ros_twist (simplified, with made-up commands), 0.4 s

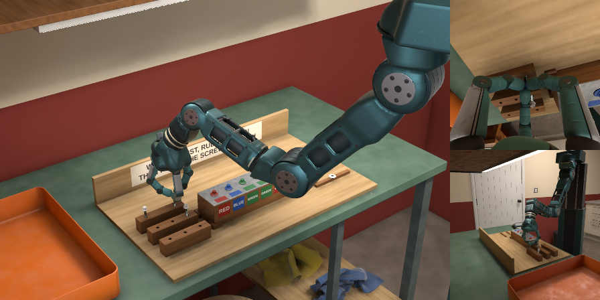R 613 -18 73, 0 0 -100, -95 -30 0, 6, tips 0 -10 137, 10 6 137, -10 6 137. Base. Camera -156 1149 987, 41 -77 -49, -88 -47 -1

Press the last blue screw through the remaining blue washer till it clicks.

twist: {linear: {x: 0.000, y: 0.000, z: 0.031}, angular: {x: 0.00, y: 0.00, z: 0.00}}
gripper: {position: 0.000}
thumb: {thumb_x: 0.000, thumb_y: 0.004, thumb_z: -0.006}
index: {index_x: -0.003, index_y: -0.004, index_z: -0.009}
middle: {middle_x: 0.006, middle_y: -0.004, middle_z: -0.008}
cmd_vel: {linear: {x: 0.000, y: 0.000}, angular: {z: 0.000}}
